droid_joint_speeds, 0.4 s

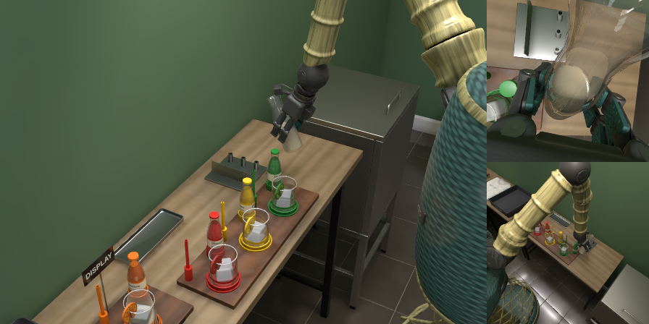R joints 150 32 -36 130 5 14 -18, 474 -608 1017, 29 -23 -93, -57 -82 3, 57. Torso joints 793. Base. Camera 463 911 1946, 8 -82 -57, -100 -9 0

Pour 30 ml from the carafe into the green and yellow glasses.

[-0.04, -0.30, 0.10, 0.25, 0.11, -0.34, 0.08, 0.58, 0.000, 0.000, 0.000, 0.000]
